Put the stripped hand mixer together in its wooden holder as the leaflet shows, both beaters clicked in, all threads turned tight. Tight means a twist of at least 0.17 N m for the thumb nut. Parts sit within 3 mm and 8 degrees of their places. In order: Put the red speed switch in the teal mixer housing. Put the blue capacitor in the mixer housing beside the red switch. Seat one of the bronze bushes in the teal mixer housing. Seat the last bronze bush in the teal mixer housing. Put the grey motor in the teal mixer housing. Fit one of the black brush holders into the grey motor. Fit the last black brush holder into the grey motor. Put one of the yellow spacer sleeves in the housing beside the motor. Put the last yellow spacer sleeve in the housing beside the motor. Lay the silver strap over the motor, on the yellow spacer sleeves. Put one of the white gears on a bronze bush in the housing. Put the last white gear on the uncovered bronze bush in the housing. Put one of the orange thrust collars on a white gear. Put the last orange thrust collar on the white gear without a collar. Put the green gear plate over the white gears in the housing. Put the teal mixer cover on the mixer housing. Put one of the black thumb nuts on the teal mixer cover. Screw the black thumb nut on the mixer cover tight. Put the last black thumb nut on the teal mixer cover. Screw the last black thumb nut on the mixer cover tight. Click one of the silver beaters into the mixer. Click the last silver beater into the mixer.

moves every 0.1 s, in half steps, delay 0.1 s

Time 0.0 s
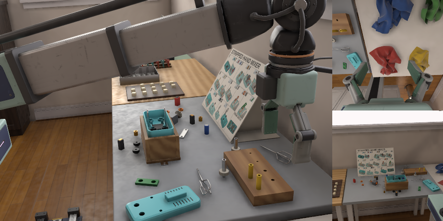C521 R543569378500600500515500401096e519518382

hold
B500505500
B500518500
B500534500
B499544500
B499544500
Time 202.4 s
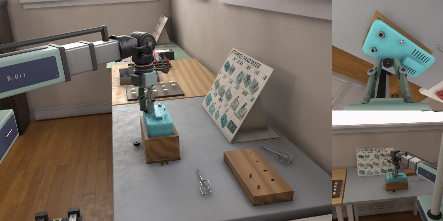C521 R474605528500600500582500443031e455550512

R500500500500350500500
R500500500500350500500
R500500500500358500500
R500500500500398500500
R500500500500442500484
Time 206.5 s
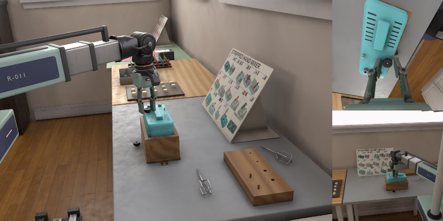C521 R474605528500600500412500452032e455549512

R478452501494464494500
R456442504485428489507
R438466505483398481500
R430500507483382477500
R438542505485376475500
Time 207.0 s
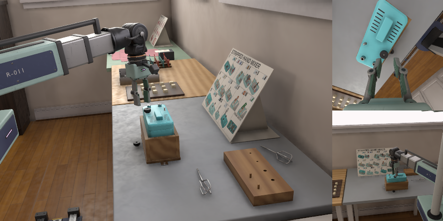C521 R469597529506600496431501427033e447543515

R450570504489376472500
R466596504493390474500
R480616503499410478500
R490624502501440486500
R496620502
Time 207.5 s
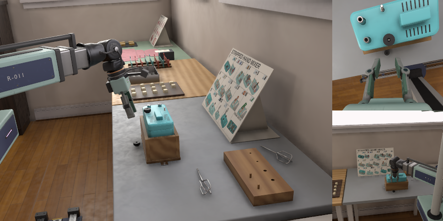C521 R459614530527596502510500400038e427561509

R498598500
R498576500
R498548500500500500500
R500526500
R500512500
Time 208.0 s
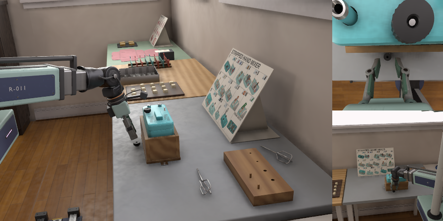C521 R459631530529596506519500402039e426573509

hold
hold
hold
R502506500
R504514500500502500500
R504524502
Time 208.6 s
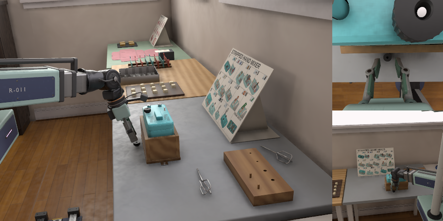C521 R459633530529596506518500402038e426574509

R504532502
R502528502500502500500
R500522500
hold
hold
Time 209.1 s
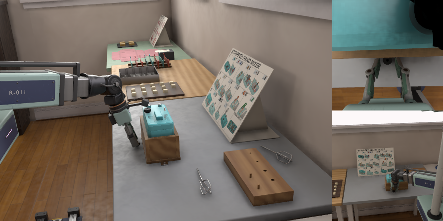C521 R459638530529596505517500401039e427578509

R500502500
hold
hold
R500500500500500500477
hold
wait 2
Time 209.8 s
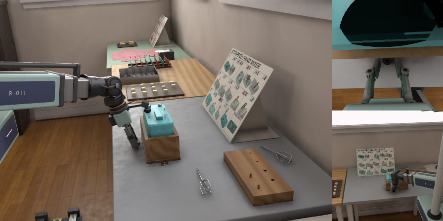C521 R459638530529596505517500401022e427578509

hold
hold
R500492500500500500491
R502476500
R502442500
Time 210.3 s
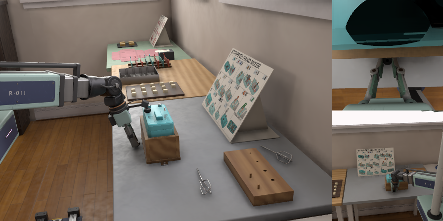C521 R459637530529596505517500401022e427577509

R502400500
R502362502500492500500
R504340502500480500500
R516342501500452500500
R534360498500420500500
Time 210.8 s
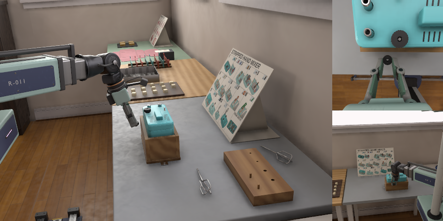C521 R460615530528596507523500403022e427562508

R556388497500392500500
R574414497500378500500
R586438496500372500500
R596460496502370498500
R600482495502374500500
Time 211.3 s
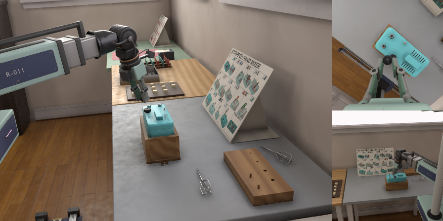C521 R472595530516596524583500444022e441544501

R600504493502384498500
R586524494500404500500
R560538495500430498500
R534542496500456500500
R514532499500476498500
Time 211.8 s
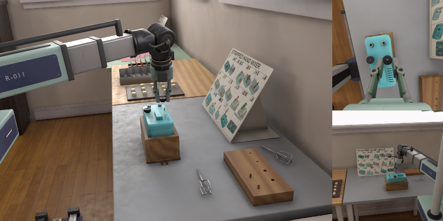C521 R489597529496596529599501511022e469544499

R504520500
hold
R500504500500500500500
hold
hold
hold
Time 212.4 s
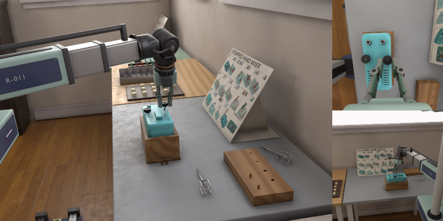C521 R490601528495596529598500518022e472548499

R498502500
R498504500
R498510500
R500512500
R500514500
R500514500
R500512500
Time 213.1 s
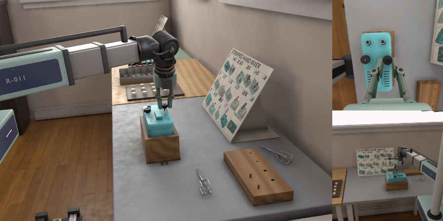C521 R490603528495596529598500517022e471550499

hold
hold
R500502498500500500512
hold
hold
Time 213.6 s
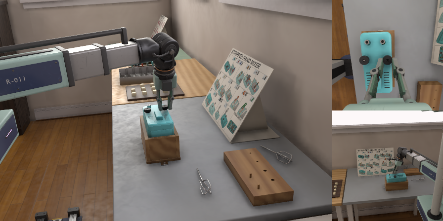C521 R490604528495596529598500517023e471550499

R500500500
hold
R500500504494500500500
R498500506486500499500
R498500510474500495500
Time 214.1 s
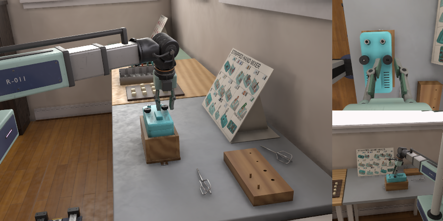C521 R490604529495596527598501518034e471550501

R498500510462500492500
R499500512460500492500
R498500510464500492500
R498500508474478493500
R498500504486450497500
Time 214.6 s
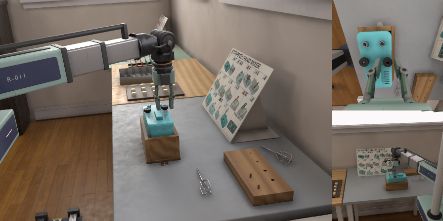C521 R490604530499600504598500518034e470549512

R500500502494416498500
R500500500498394500500
R500500500500380500500
R500500500500376500500
R500502500500374500500
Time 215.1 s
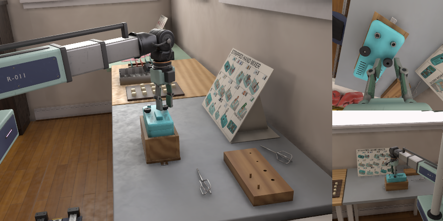C521 R489604531500600500563500578034e470548516

R500502500500374500500
R500502500500380500500
R500500500500390500500
R500500500500418500500
R500500500500452500481
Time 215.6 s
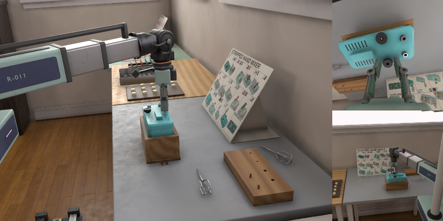C521 R489604531500600500488500599034e469549516

hold
hold
hold
hold
hold
R500500500500546500492
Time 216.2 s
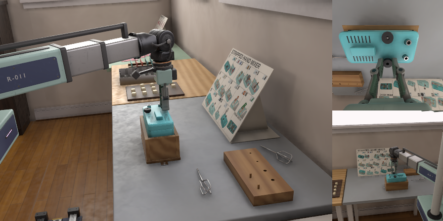C521 R489604531500600500480500598021e469549516

R500500500500594500500
R500500500500634500500
R500500500500648500500
R500500500500652500500
R500500500500646500500
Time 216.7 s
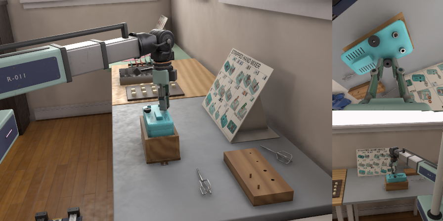C521 R489604531500600500538500592021e470549516

R500500500500620500500
R500500500500590500500
R500500500500566500500
R500500500500556500500
R500500500500552500500
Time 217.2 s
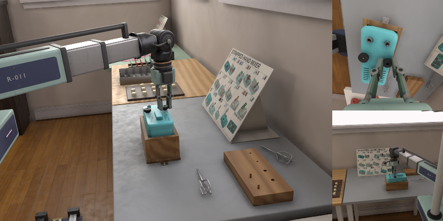C521 R489605531500600500593500537021e470549516

R500500500500556500500
R500500500500582500500
R500500500500612500500
R500500500500636500500
R500500500500648500500
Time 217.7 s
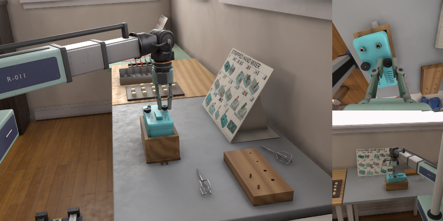C521 R489605531500600500598500479021e470549516

R500500500500652500500
R500500500500652500500
R500500500500652500500
R500500500500652500500
R500500500500652500500
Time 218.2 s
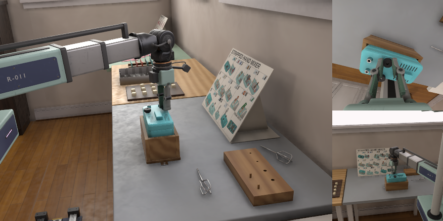C521 R489605531500600500531500405021e470549516

R500500500498652500500
R500500500498652500500
R500500500500654500500
R500500500500654500500
R500498500500654500500
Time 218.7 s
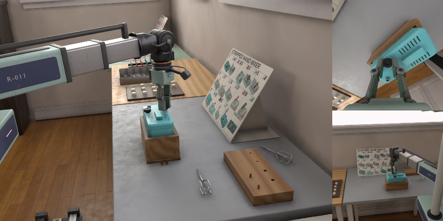C521 R489605531500600500440500420021e470549516

R500498500500652500500
R500498500500652500500
R500498500500652500500
R500498500500644500500
R500498500500606500500
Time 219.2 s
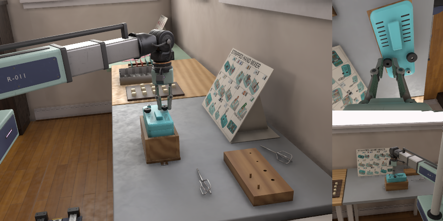C521 R489605531500600500403500524021e469549516

hold
R500498500500524502500
hold
hold
hold
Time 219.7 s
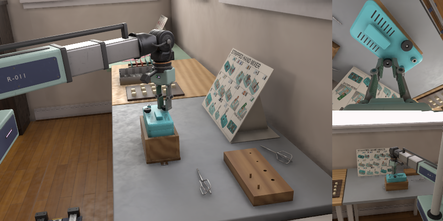C521 R489605531500600500418500557021e470549516

R500498500500500500510
hold
hold
hold
R500502500500474500500
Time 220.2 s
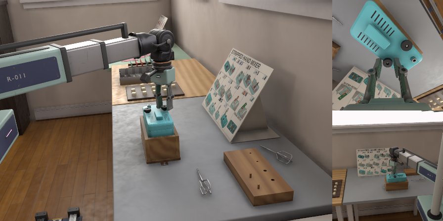C521 R489604531500600500418500557032e469549516

R500502500500428500500
R500502500500386500500
R500500500500360500500
R500500500500350502500
R500500500500346500500
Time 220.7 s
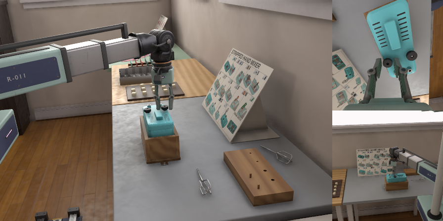C521 R489605531500600500401500490031e470549516

R500500500500346500500
R500500500500346500500
R498500500500346500500
R500500500500346500500
R500500500500346500500
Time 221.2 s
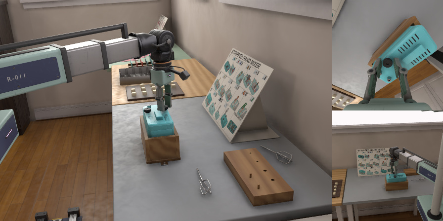C521 R489605531500600500462500408031e469549516

R500500500500346500500
R500500500500346500500
R500500500500346500500
R500500500500346500500
R500500500500346500500
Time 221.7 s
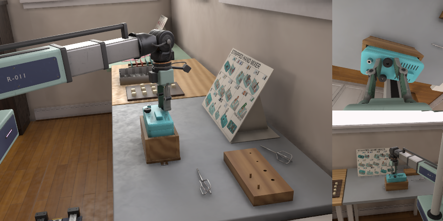C521 R489605531500600500563500422031e470549516

R500500500500348500500
R500500500500348500500
R500500500500346500500
R500500500500346500500
R500500500500346500500
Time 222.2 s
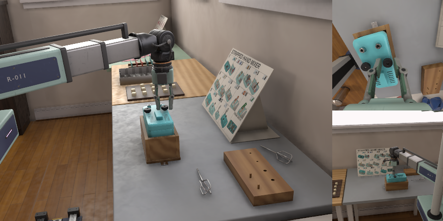C521 R489605531500600500600500507031e470549516

R500500500500346500500
R500500500500346500500
R500500500500346500500
R500500500500346500500
R500500500500346500500
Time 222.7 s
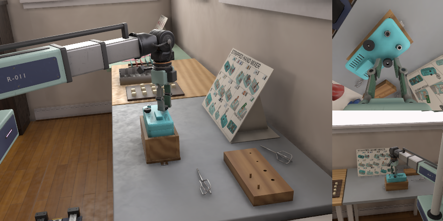C521 R489605531500600500542500591031e470549516

R500500500500372500500
R500500500500418500500
R500500500500462500483
hold
hold
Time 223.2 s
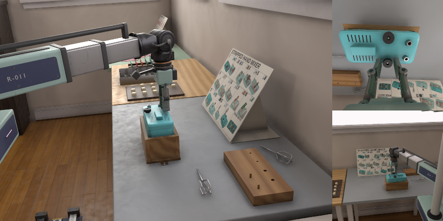C521 R489605531500600500476500597031e470549516

hold
hold
hold
R500500500500526500492
R500500500500570500500
